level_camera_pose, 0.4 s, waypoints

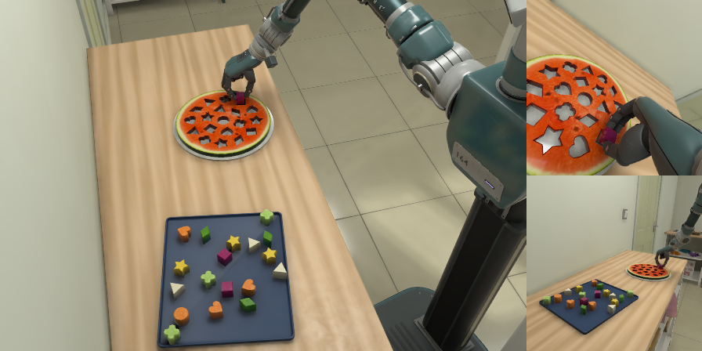R -70 1017 1246, 1 100 0, -100 1 -5, 19, tips 16 29 124, 24 63 126, 7 63 125, -10 43 56, -22 42 51. Base. Camera 1067, 0 74 67, 100 0 0
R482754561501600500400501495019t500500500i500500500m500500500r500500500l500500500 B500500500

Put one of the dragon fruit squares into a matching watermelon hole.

R482758561501600500400501495004t500510497i498494498m500495498r500500499l501499501
